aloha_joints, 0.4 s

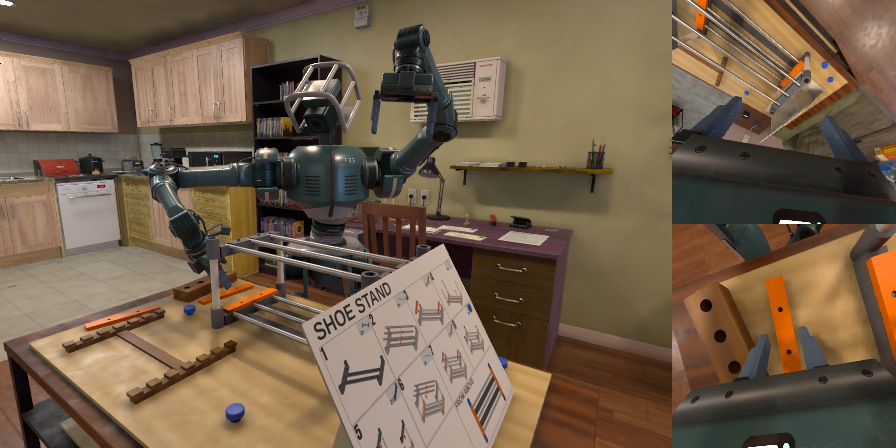R joints 93 79 -112 106 -67 80 -110, 325 -342 53, -31 35 -88, 75 66 0, 40. L joints 120 16 -77 54 -81 104 -157, 557 100 470, 29 -18 -94, 35 93 -7, 110. Torso joints 383. Base. Camera 1394 -166 436, -97 14 -20, 14 99 0
[2.100, 0.286, -1.339, 0.940, -1.416, 1.824, -2.737, 1.00, 1.616, 1.374, -1.951, 1.845, -1.173, 1.392, -1.928, 0.36, 0.383, 0.000, 0.000, 0.000]

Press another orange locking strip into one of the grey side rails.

[2.100, 0.286, -1.339, 0.939, -1.416, 1.824, -2.737, 1.00, 1.593, 1.371, -1.960, 1.860, -1.188, 1.355, -1.918, 0.36, 0.383, 0.000, 0.000, 0.000]
